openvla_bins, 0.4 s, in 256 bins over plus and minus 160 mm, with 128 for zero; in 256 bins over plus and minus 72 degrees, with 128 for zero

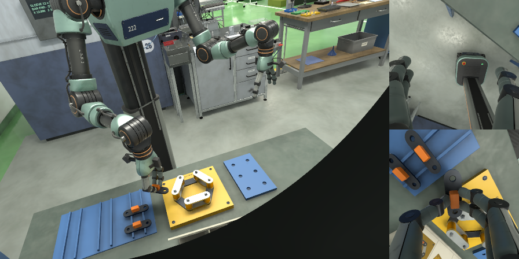R -134 193 777, 14 80 58, 27 -59 76, 9, tips 0 -13 145, 12 14 147, -12 13 146. L 303 -182 996, 13 80 58, -67 51 -55, 126, tips 0 75 145, 12 -74 147, -12 -74 147. Base. Camera 680, -14 -80 -58

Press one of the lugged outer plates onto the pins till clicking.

182 126 109 133 163 153 0 128 128 128 128 128 128 128 128 128 128 128 128 128 128 128 255 128 128 128 128 128 128 128 128 128 128 128 128
